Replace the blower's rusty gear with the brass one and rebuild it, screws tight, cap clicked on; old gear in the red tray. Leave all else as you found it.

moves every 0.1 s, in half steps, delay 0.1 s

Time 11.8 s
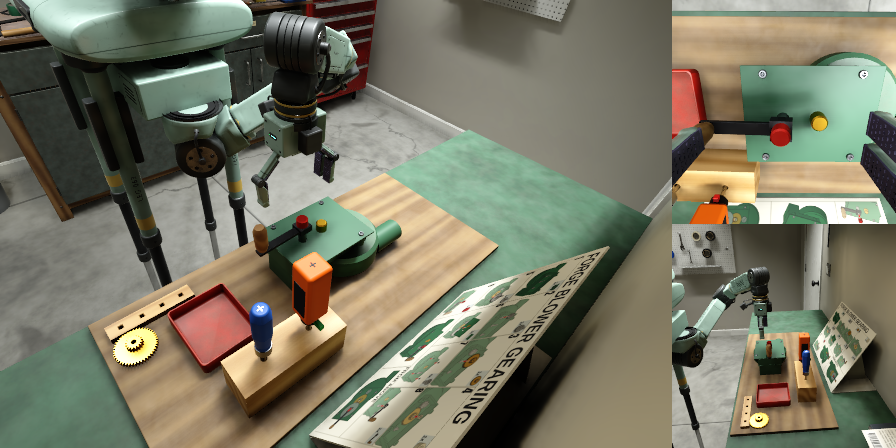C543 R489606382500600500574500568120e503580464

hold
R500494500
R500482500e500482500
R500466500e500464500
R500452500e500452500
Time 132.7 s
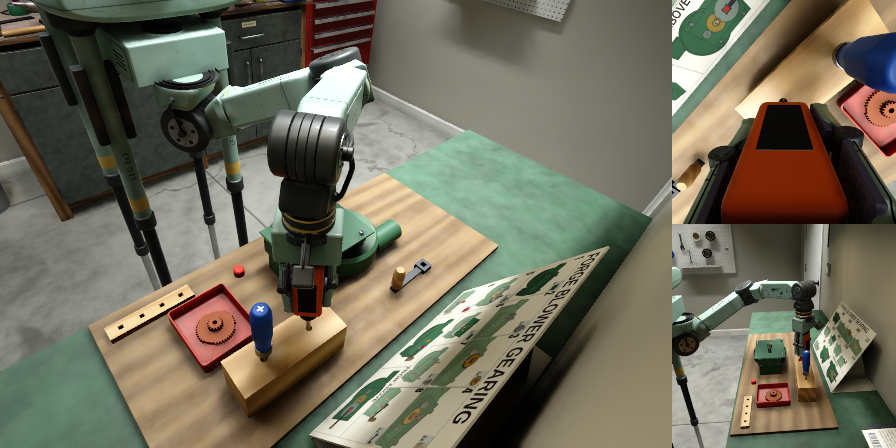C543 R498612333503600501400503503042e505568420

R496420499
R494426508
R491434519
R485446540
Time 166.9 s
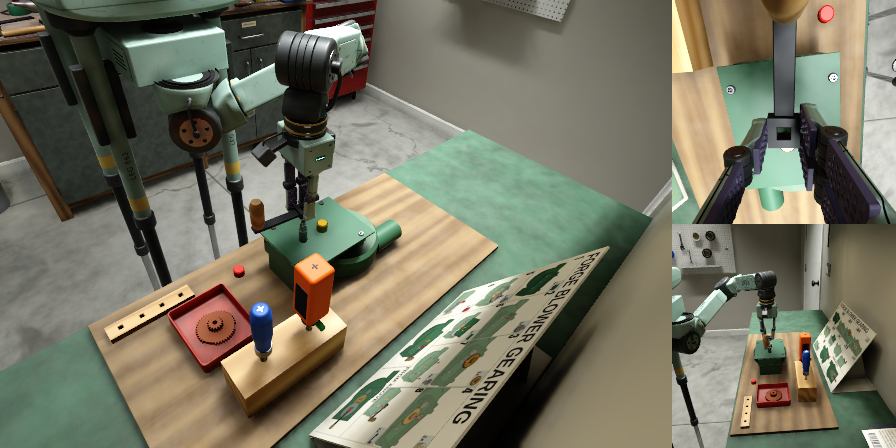C543 R493609377500600501442499581025e507571463

R500502500
R500514500
R500526500
R500528500
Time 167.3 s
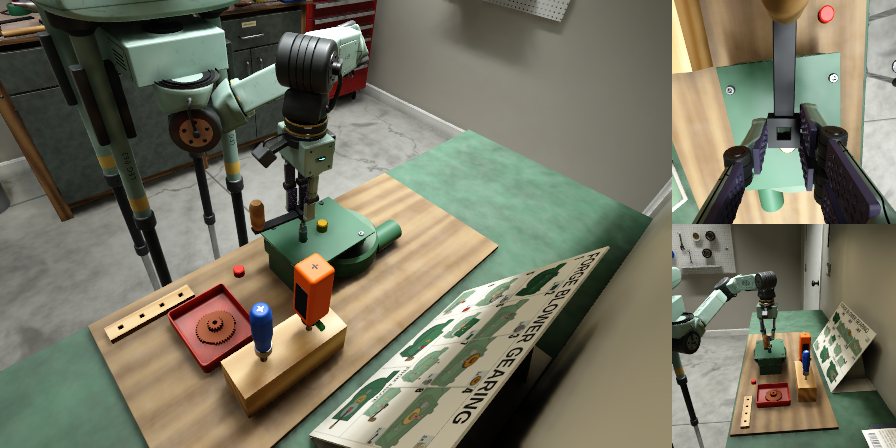C543 R493611377500600501442499581025e507571463

R500524500498502501500
R500514500
hold
hold
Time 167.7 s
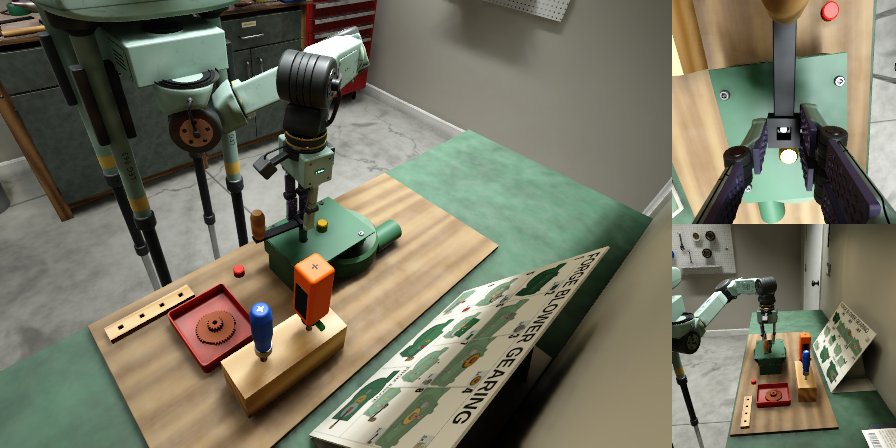C543 R493616377500600500442500582025e508574464

hold
R500500500497500499500
hold
R500504500
R500506500
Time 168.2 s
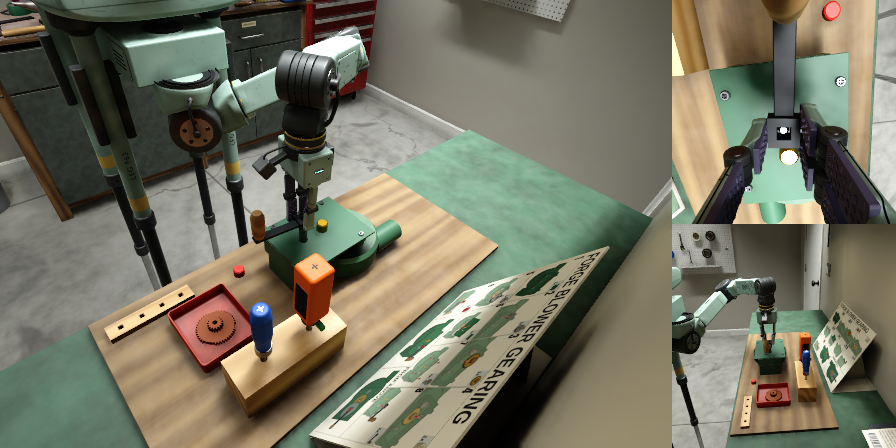C543 R493616377500600499442501582025e508574464

R502510499
R500512500
R500514500
R500514500
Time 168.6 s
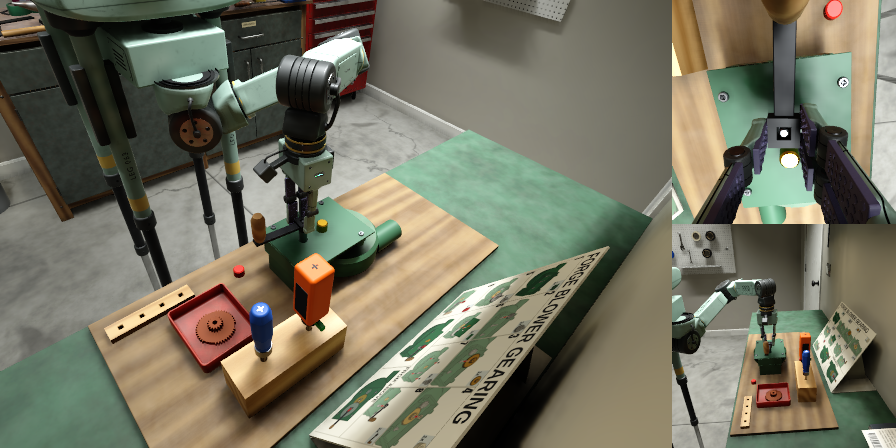C543 R493618377500600499442501582025e509575465

R500510500
hold
hold
R500500500500500500517
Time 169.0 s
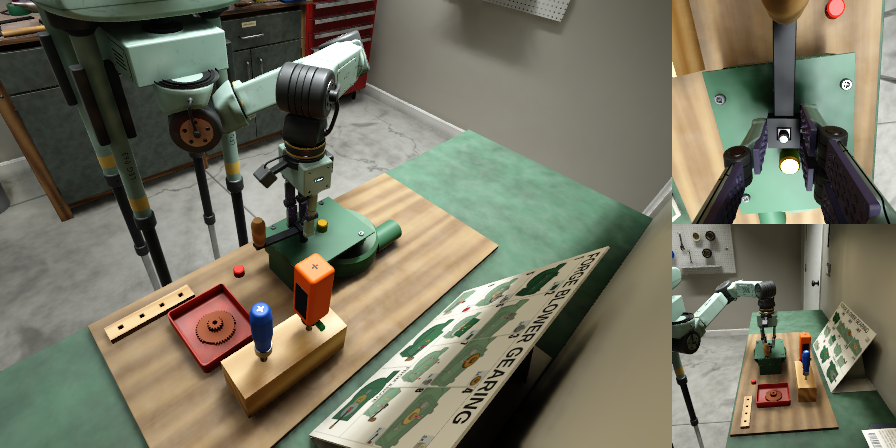C543 R493620377500600499442501582025e509576465

hold
hold
hold
hold
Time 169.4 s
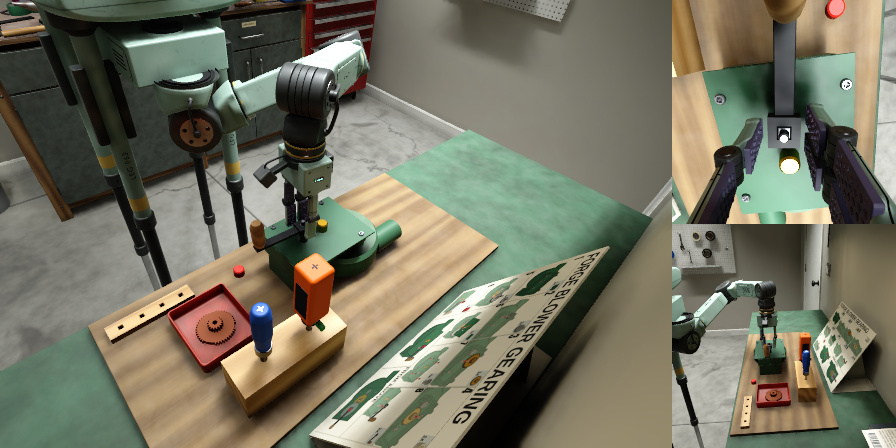C543 R493620377500600499442501582040e509576465

hold
R500498500
R496482501500508500500
R490462503500516500500
R481456506500526500500
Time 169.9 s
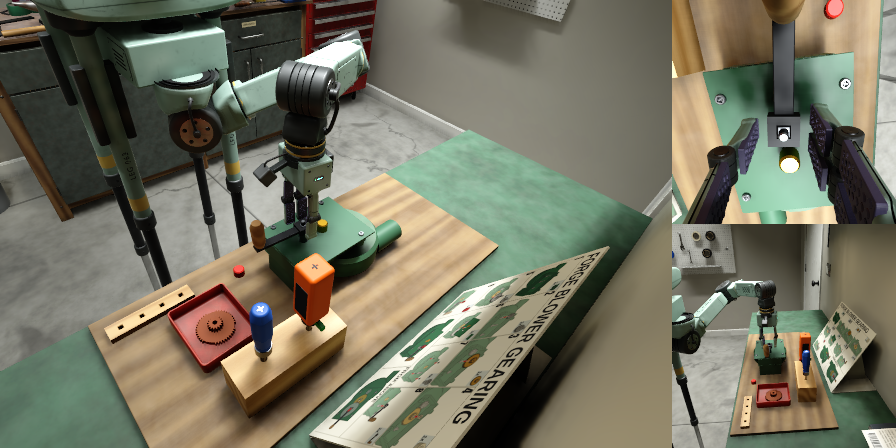C543 R492617377500600499445501584043e509575464

R473460506500534500500
R466466506500538500500
R460468506500538500500
R456472507500538500500
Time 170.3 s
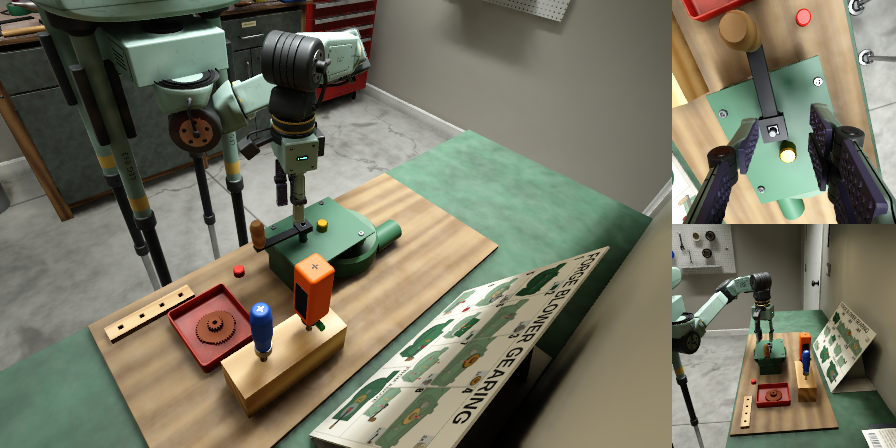C543 R486609379500600498467502595043e509574462

R452478507502540499500
R451488503502538499500
R449498499502538499500
R449510497501540502500
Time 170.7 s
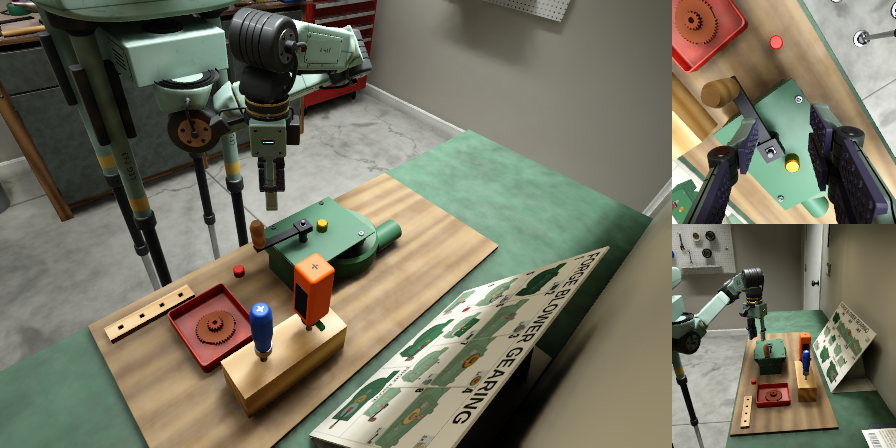C543 R476605379501600499495501600043e510575457

R454520493501538502500
R462530491500538500500
R467538489500538500500e508516472
R474542489501538502500e500500487
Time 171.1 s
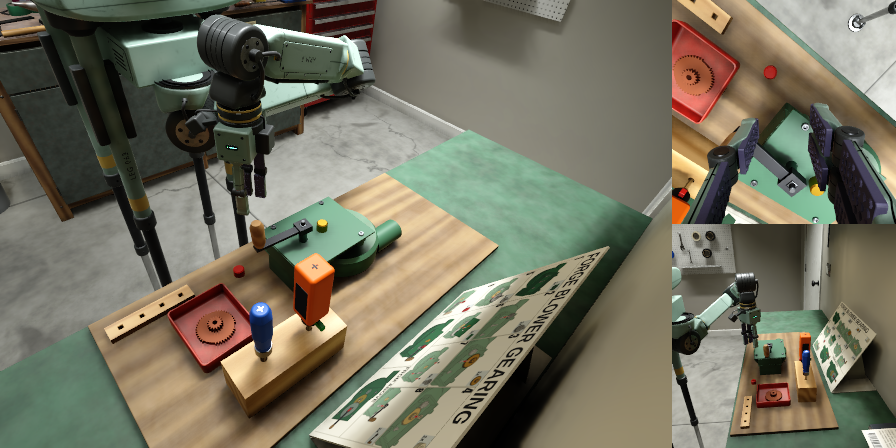C543 R467610378500600499524501597043e512578450

R477546488501538502500e500502487
R484548488500540500500e507518481
R488552487500540500500
R490552488500540500500e511530480
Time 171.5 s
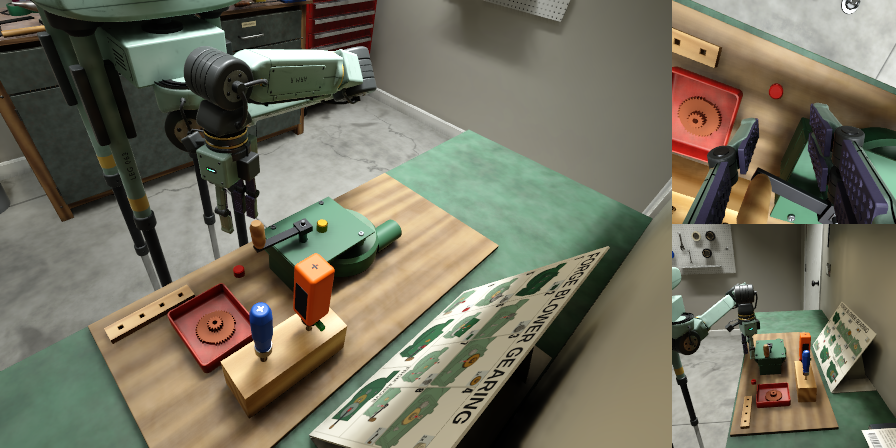C543 R463620375500600500551500586043e513581446

R491552490500538500500e502508493
R496552493500532500500e502508499
R499552496500524500500e506520498
R499554498
